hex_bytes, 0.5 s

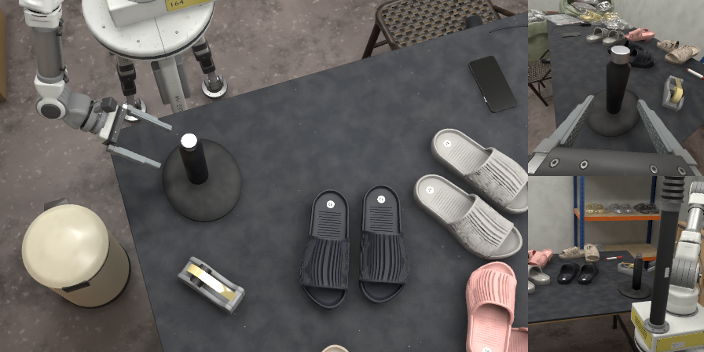R -229 1365 577, 83 53 -19, -22 -1 -98, 80. Camera 1529, 0 94 35, 100 0 0

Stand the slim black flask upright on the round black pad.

7F0801735800800800000
